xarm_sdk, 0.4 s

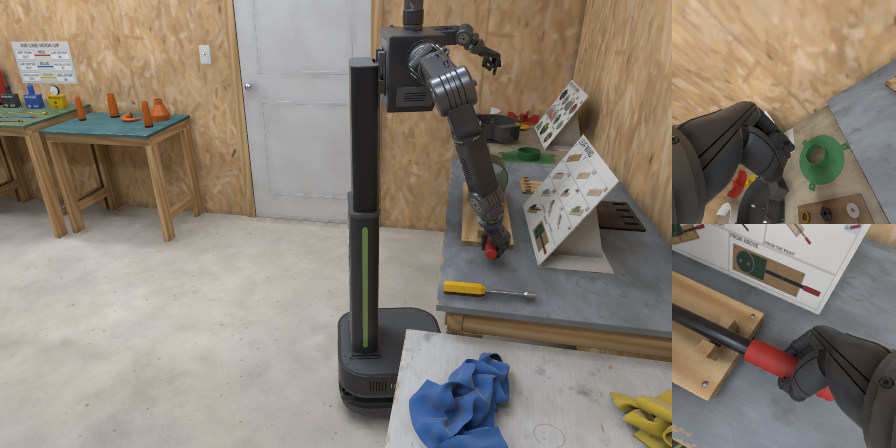R 213 -442 917, -27 47 -84, 89 -22 -40, 5, tips 4 30 101, 16 50 104, 4 44 102, -10 43 101, -24 49 91. L 457 435 1255, 22 1 -98, -98 0 -22, 0, tips 17 -37 68, 15 -38 104, 5 -36 63, -9 -34 55, -19 -32 50. Base. Camera -214 -1668 1595, 0 90 -43, 100 -1 -3
right.set_servo_cartesian([213.3, -442.0, 917.0, -154.3, -21.2, 66.3])
right.set_gripper_position(51)
right.move_thumb(4.3, 29.6, 100.8)
right.move_index(16.5, 49.8, 104.3)
right.move_middle(3.9, 44.2, 101.8)
right.move_ring(-10.2, 43.0, 100.9)
right.move_little(-24.4, 48.9, 91.3)
left.set_servo_cartesian([457.4, 434.8, 1254.7, -167.5, 0.3, -90.1])
left.set_gripper_position(0)
left.move_thumb(17.3, -36.9, 67.7)
left.move_index(15.1, -38.2, 103.9)
left.move_middle(4.9, -36.1, 62.7)
left.move_ring(-8.6, -33.9, 55.3)
left.move_little(-19.0, -32.2, 50.5)
base.move(0.0, 0.0, 0.0)

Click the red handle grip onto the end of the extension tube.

right.set_servo_cartesian([219.3, -440.7, 916.3, -154.2, -21.6, 67.1])
right.set_gripper_position(0)
right.move_thumb(17.2, 63.7, 81.0)
right.move_index(16.8, 27.4, 93.2)
right.move_middle(4.2, 41.4, 99.6)
right.move_ring(-10.3, 42.7, 100.9)
right.move_little(-22.8, 47.4, 91.2)
left.set_servo_cartesian([460.0, 437.6, 1252.7, -167.6, 0.2, -90.1])
left.move_thumb(17.3, -37.5, 67.8)
left.move_index(14.8, -40.0, 104.9)
left.move_middle(4.9, -35.8, 63.1)
left.move_ring(-8.7, -33.9, 55.2)
left.move_little(-19.0, -32.2, 50.4)
